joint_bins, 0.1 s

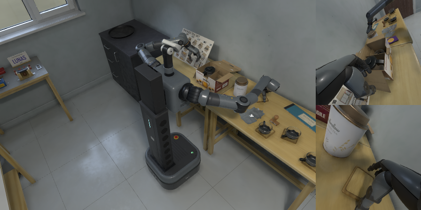R joints 53 60 -49 68 100 -56 -45, 694 -343 786, 6 -3 -100, 63 78 2, 71, tips 17 -13 122, 29 105 124, 6 44 75, -13 40 67. L joints 24 89 -9 128 104 -64 -8, 488 232 954, -1 0 -100, -60 80 1, 36, tips 16 -20 124, 26 -73 125, 6 -73 125, -13 -40 66. Torso joints 535. Base. Camera -653 -1007 2055, 36 63 -69, 80 -58 -11

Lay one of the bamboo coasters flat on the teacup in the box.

128 127 128 127 128 128 128 189 128 128 128 128 128 128 128 128 128 128 128 128 128 128 128 128 128 128 128 96 128 128 128 128 128 128 128 128 128 128 128 128 128 128 128 128
